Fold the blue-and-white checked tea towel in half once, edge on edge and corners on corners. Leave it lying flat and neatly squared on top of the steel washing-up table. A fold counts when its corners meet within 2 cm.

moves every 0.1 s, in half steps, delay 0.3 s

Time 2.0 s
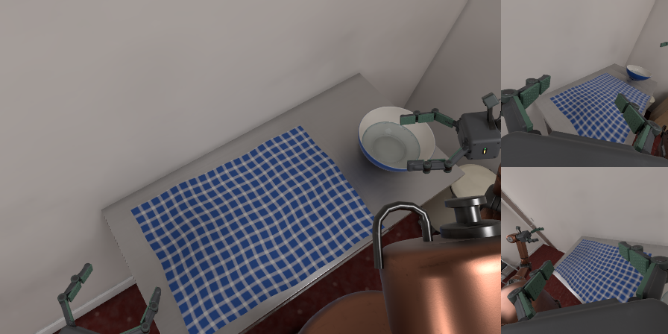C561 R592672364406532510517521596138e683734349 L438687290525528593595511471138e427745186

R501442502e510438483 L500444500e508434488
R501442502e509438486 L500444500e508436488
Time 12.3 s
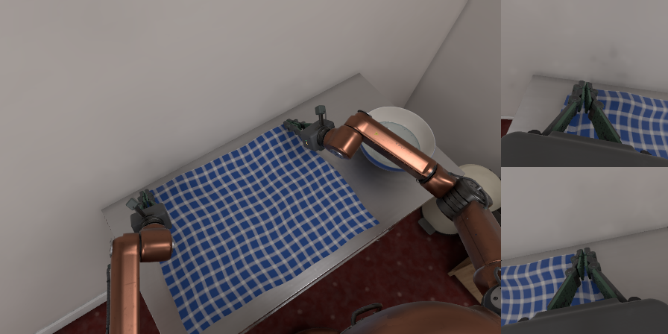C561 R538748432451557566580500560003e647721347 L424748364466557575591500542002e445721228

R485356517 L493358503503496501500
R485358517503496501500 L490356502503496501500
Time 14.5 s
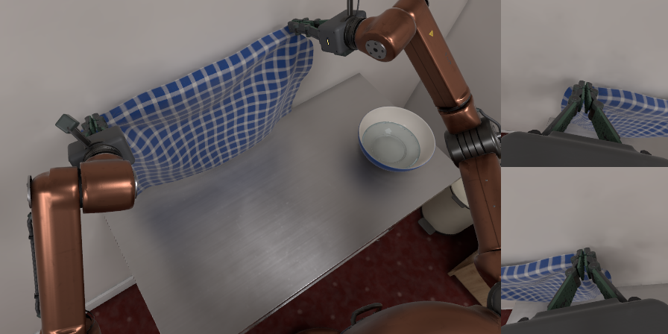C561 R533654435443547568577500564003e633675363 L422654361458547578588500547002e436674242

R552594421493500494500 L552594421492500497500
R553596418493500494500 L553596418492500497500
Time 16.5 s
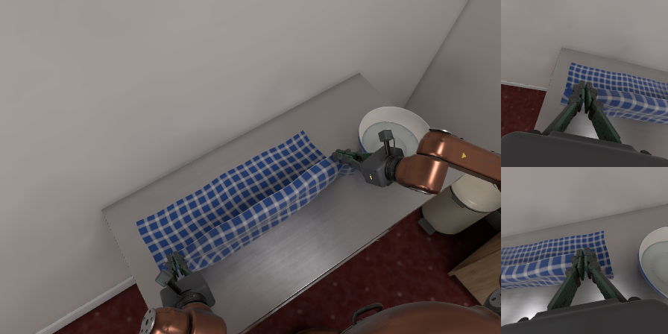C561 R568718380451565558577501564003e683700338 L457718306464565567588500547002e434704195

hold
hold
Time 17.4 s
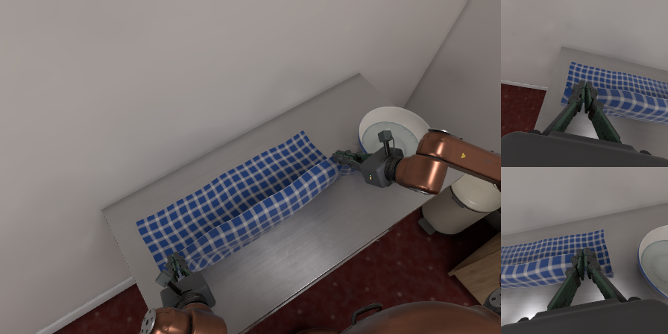C561 R568718380452566558577500564003e683700338 L457718306464566566588500547002e434704195

R441532595514488492500 L440532604498514516500
R438540598516486491500 L438542609499516518500
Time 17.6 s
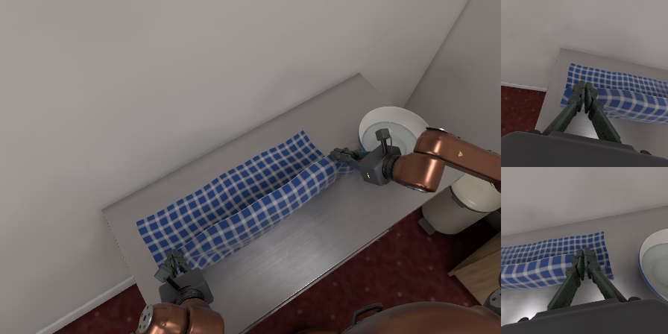C561 R566719383452565558576499565003e682700339 L456719310465566567589502545002e434704196

R440550597518486491500 L442552607497516520500
R441560595517486489500 L443560605497518520500
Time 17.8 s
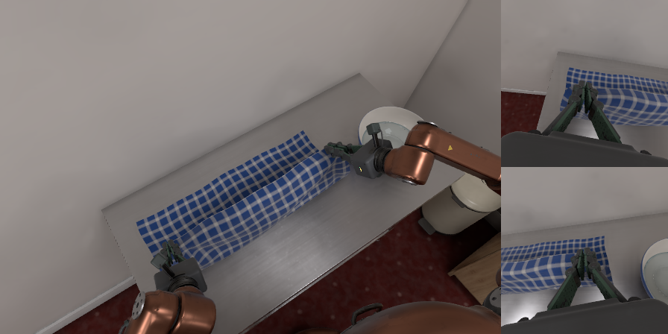C561 R562721390451565559574495567003e678702341 L452721317465565567591505542002e434704199

R443570590519486488500 L447572599497518520500
R447578584520486490500 L449580594497518520500
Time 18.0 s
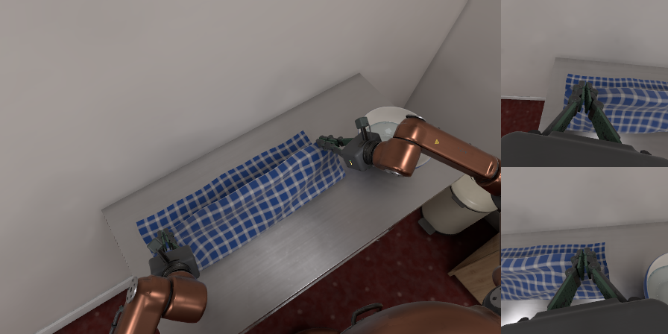C561 R558723396451564559573492568003e674704343 L448723323465565568592508539002e434706204

R451590578520486490500 L454592585499518520500
R457596569518488491500 L458598577500516522500
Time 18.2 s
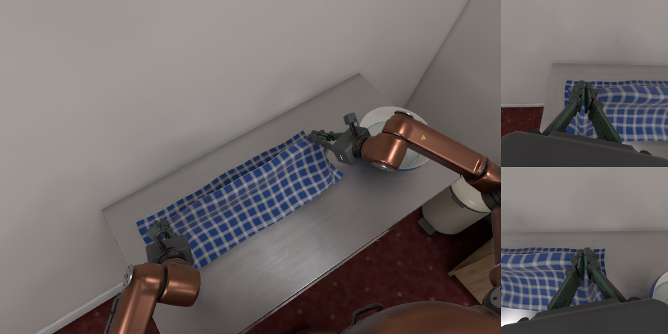C561 R554727403451563560570487571003e669706345 L444727332465563569593513535002e435708208

R463598558517488489500 L463598564499516520500
R469590547516490491500 L471592552499514518500
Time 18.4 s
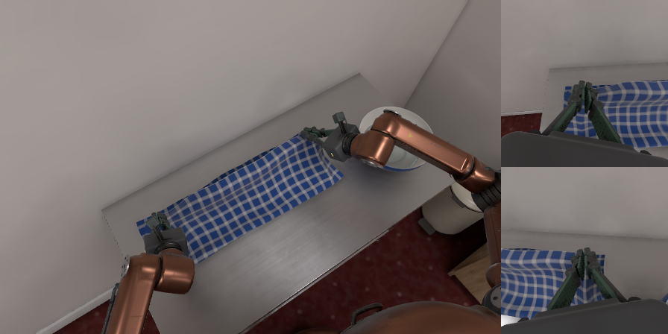C561 R548735412450561561566480573003e665709346 L439735341465562570594520529002e436709212

R479576534512492493500 L478576537499510513500
R486558523509494494500 L487560527500508511500
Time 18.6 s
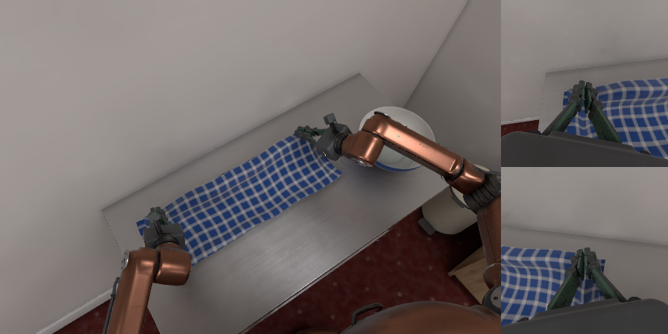C561 R546740416450560562563476574003e661712347 L436741346465561571594524526002e438712215

R493538514 L491538514
R496520506504498499500
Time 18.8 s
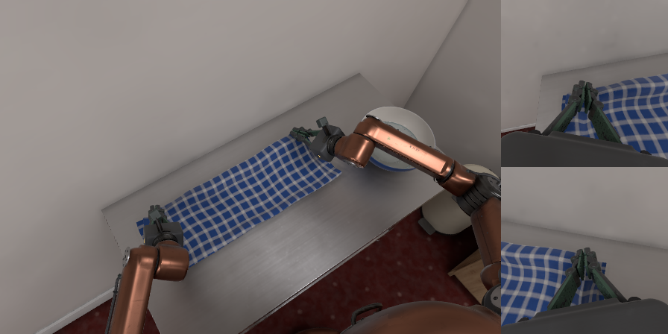C561 R543748420450559563560471575003e657714347 L434748351465559572593528522002e439714217

hold
hold
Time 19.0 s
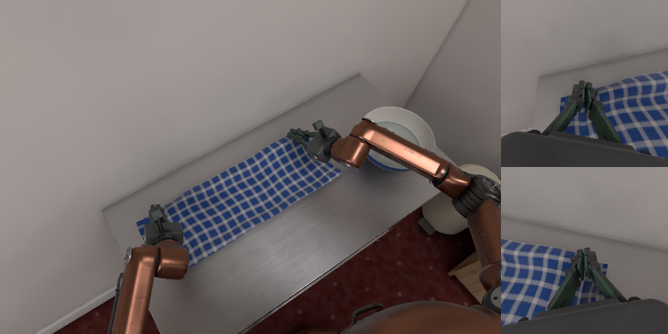C561 R541754423450558564558468575003e655716346 L432754354464558573593532520002e441716219

hold
hold
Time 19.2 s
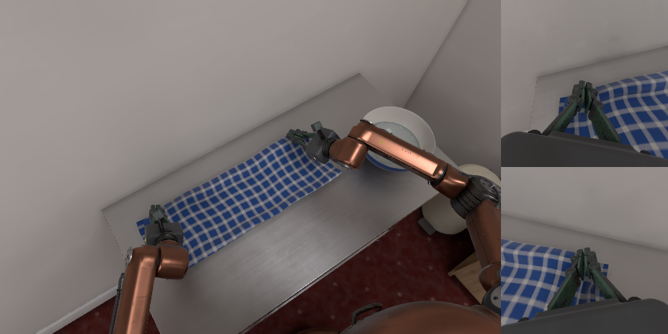C561 R541755423449558564557467575003e655717346 L432756354464558574593533519002e441717219

hold
R497514503 L499512503
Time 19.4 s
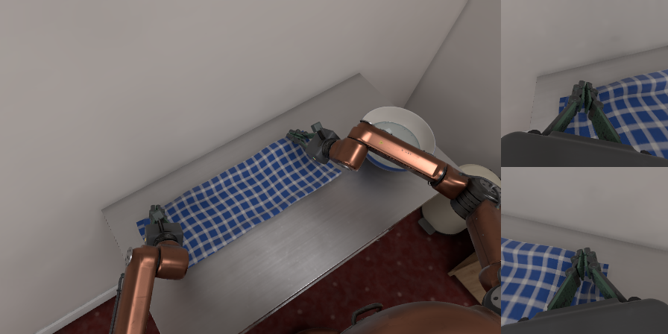C561 R541756423449557564557467575003e655717346 L432756354464558574593533519002e441717219

R494528507500498500500 L500524506499498503500
R489538504 L504534509
R484536498499502503500 L512534513501496497500
R484530491492510512500 L516528513506488487500
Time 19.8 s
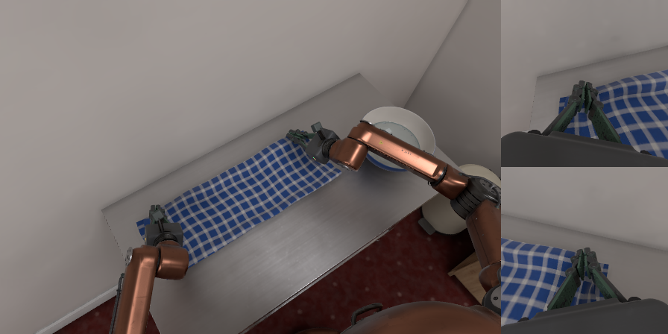C561 R541756423449557564558467575003e655718346 L432756354464558574593533519002e441717219

R482522488485518521500 L517522510512480476500
R486518491477526529500 L514518509517474467500
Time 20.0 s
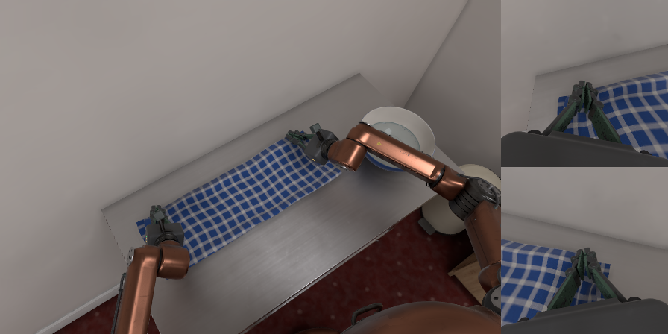C561 R540759424449557564557467575003e654719346 L432759355464558573592533519002e442719220

R491516495474528532500 L509518505520470464500
R497514499472530533500 L503516501520470464500
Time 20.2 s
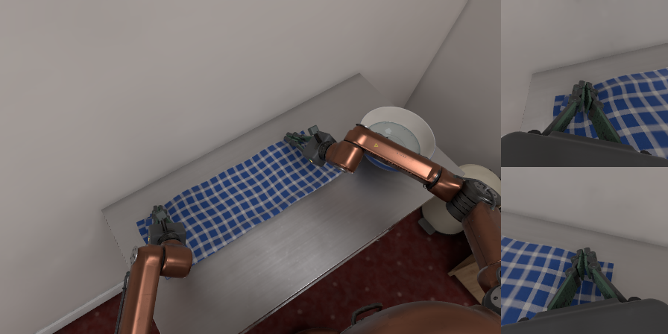C561 R539761424449557564558468575003e652721345 L433761356463558573592532521002e444721221

R505514502474528532507 L494514496518470465508
R514510509481522523500 L486508491513478473500
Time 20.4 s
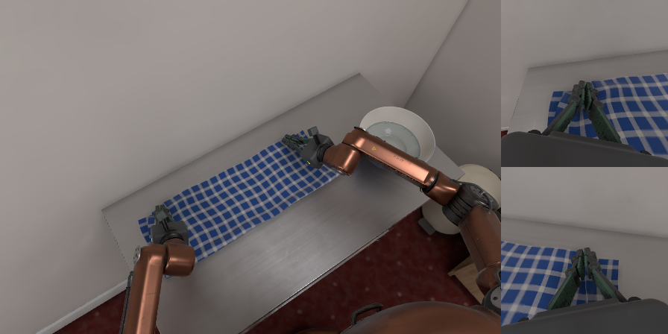C561 R537763423449557564565477573003e651724343 L434763357463558573593523528002e446724222

R522506513488514513519 L479506485509488484519
R528506517 L472506479
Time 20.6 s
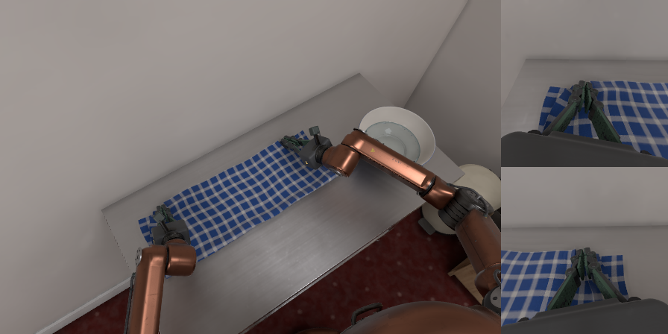C561 R537764423449557564572488569003e649727341 L434764357463558573592512537002e449727222

R533506519498502501521 L467506477499500498521
R537506522 L467506477498500501500
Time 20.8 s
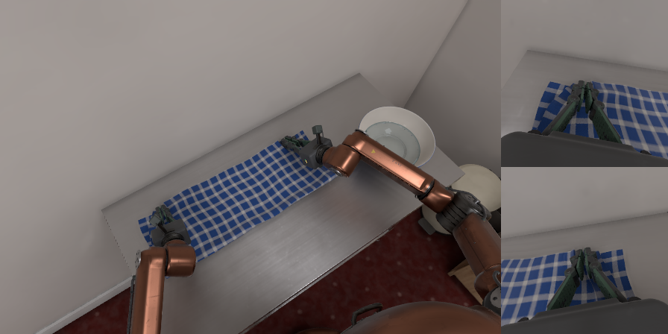C561 R537765423448557564576496565005e649730339 L434765357463558573590504542005e450730221

R537506522501500497519 L467506477498500501519
R533506517501500497500 L471508477
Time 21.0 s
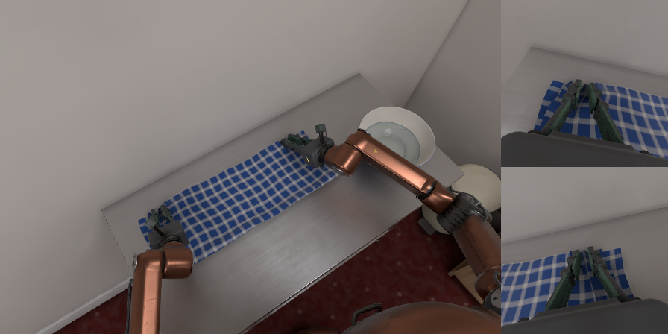C561 R539765424449557564579502562022e649730339 L432764356463557573589499546022e450730220

R525506514499500498507 L477508481498500501507
R519506510e515488505 L483508485
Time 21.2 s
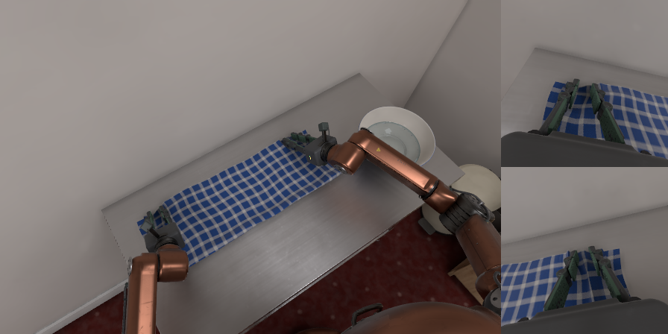C561 R542765426448557564579502561034e651729339 L430764354464557574589498545034e449730218

R514506507 L487506490
R510506504 L491506493
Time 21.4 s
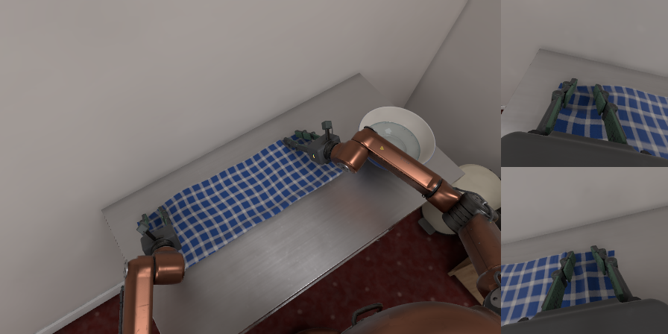C561 R544765427449557564579502561045e653728339 L428764353463557574589499545045e449729216

hold
R505504502501500497500
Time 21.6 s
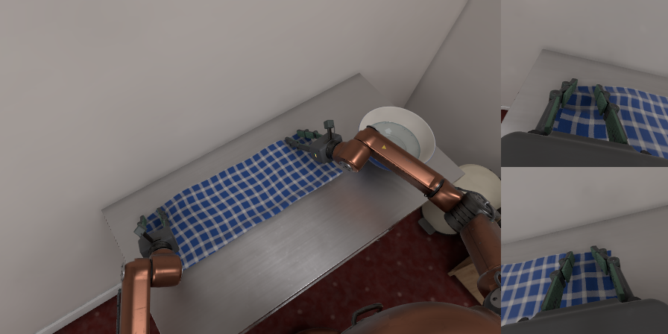C561 R546765428448557564579502561049e654728339 L426765351464557574589498545049e448729215

hold
hold
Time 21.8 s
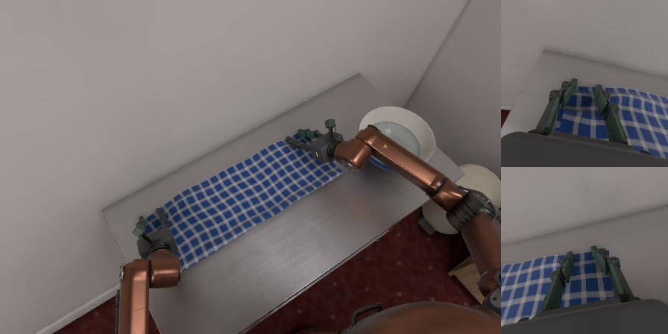C561 R546765428448557564579503561049e655727340 L426765351464557574589498545049e448729215

hold
R504490499 L498492494
R505470496501500497517 L499472492498500501517e486482497
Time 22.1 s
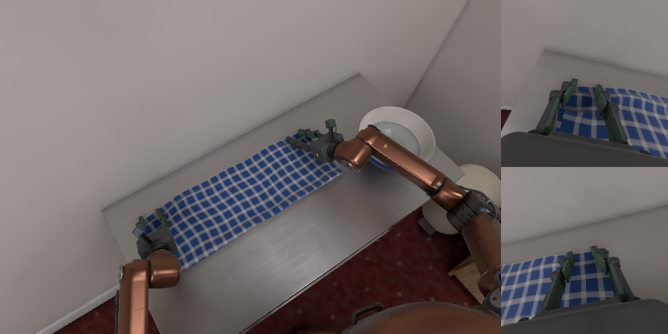C561 R547765428448557564579503561049e655727340 L425765351464557574589498545049e448729215

R511434485 L508434482
R518398469501500497530 L519398471500500500531
R531380449 L533380452
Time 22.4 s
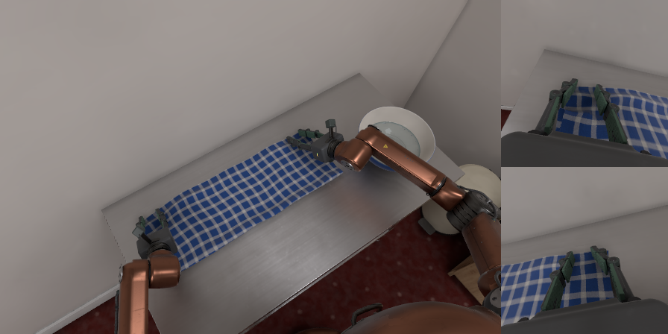C561 R547765428448557564579502561049e655727340 L425764351464557574589498545049e448729215

R540382434500500500521 L544382437498500501522
R543404429 L546402432
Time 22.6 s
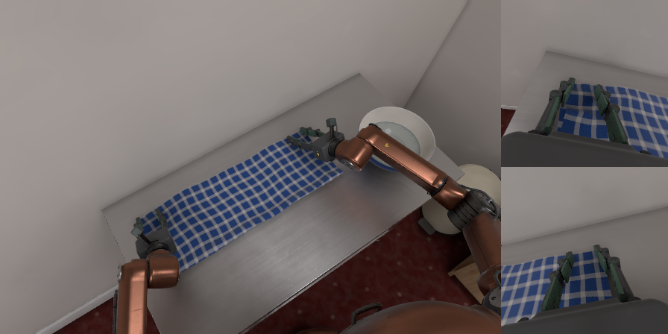C561 R547762428449557564579502561056e656726340 L425762350463557573589498546055e446727214

R540424434 L543424435
R529452454 L530452456
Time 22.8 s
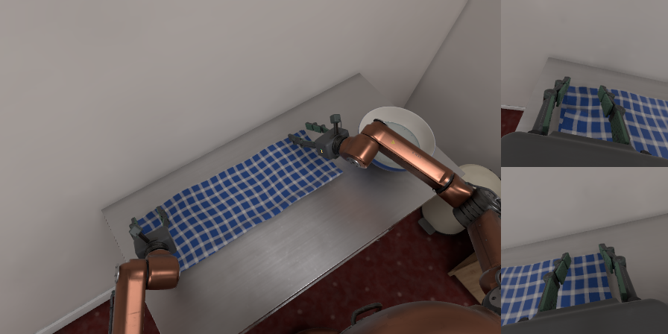C561 R549752425449557565579501561073e659723341 L427752347463557573589498546071e444724212

hold
L505492491
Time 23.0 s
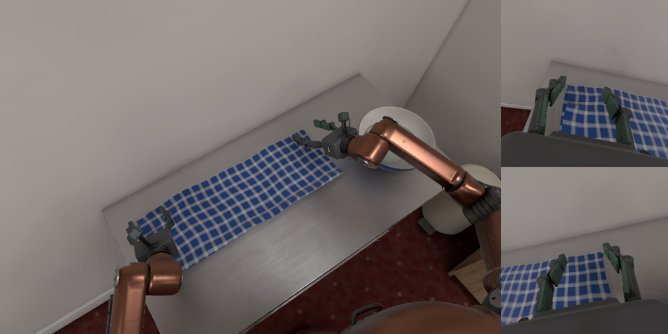C561 R552744419449557565579501561085e664720340 L431744342463557573589499546084e442721208

hold
hold
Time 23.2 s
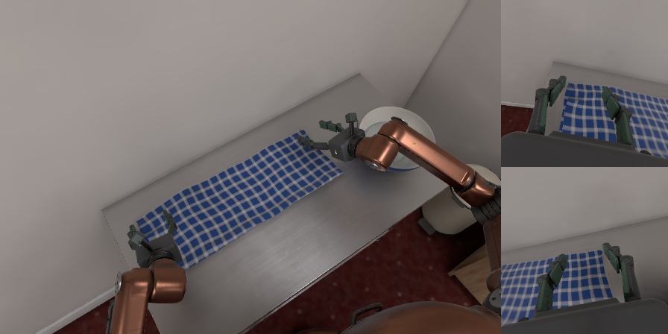C561 R555739415449557565579501561085e668718339 L434739337463558573589499546084e441720205

hold
hold
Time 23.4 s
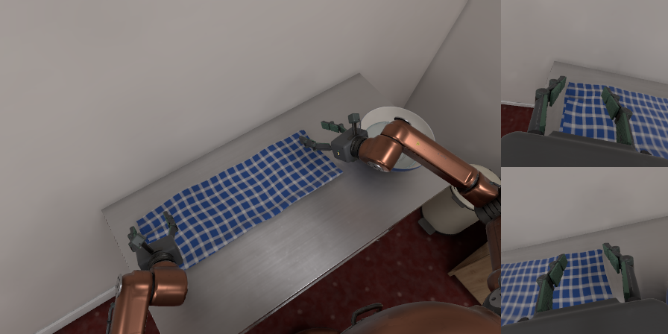C561 R556738414449557564579502561085e669718339 L434738336463558573589499546084e440719205

hold
hold
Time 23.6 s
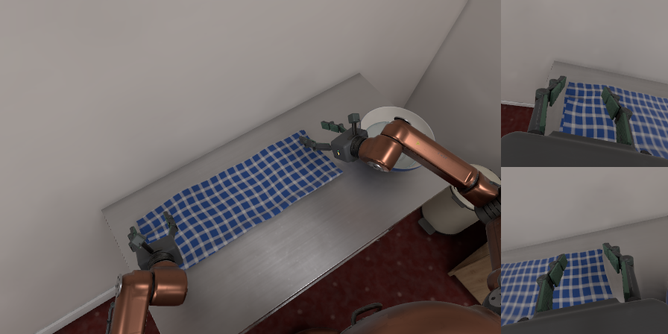C561 R556738414449557564579502561085e669717339 L434738336463558573589499546084e440719205

hold
hold
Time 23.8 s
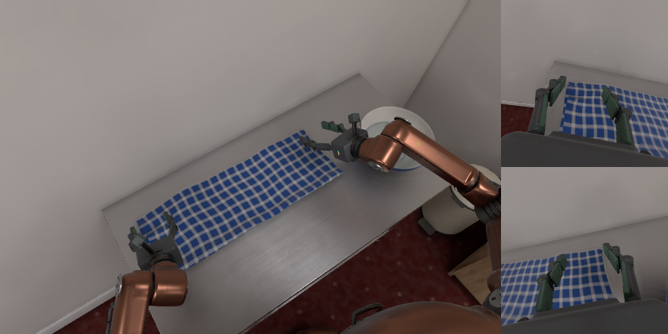C561 R556738414449557564579502561085e669717339 L434738336463558573589499546084e440719205

hold
hold
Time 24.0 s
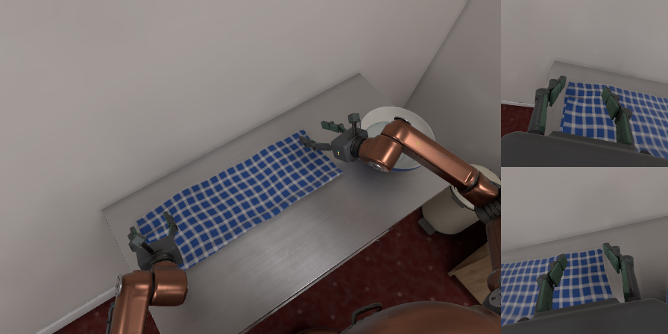C561 R556738414449557564579502561085e669717339 L434738336463558573589499546084e440719205

hold
hold
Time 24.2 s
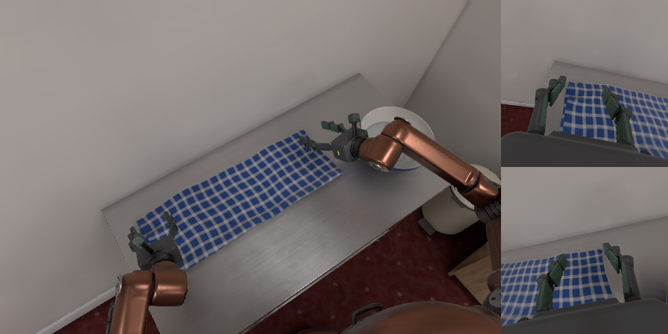C561 R556738414449557564579502561085e669717339 L434738336463558573589499546084e440719205

hold
hold
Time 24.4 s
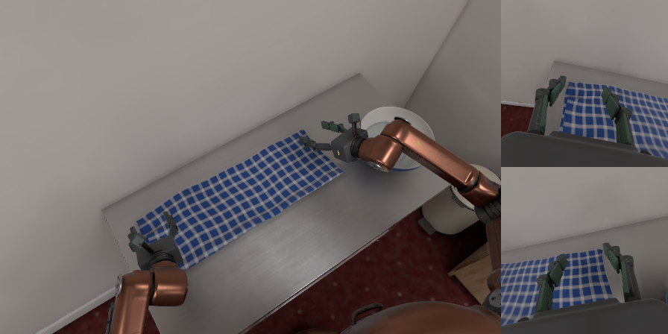C561 R556738414449557564579502561085e669717339 L434738336463558573589499546084e440719205

done
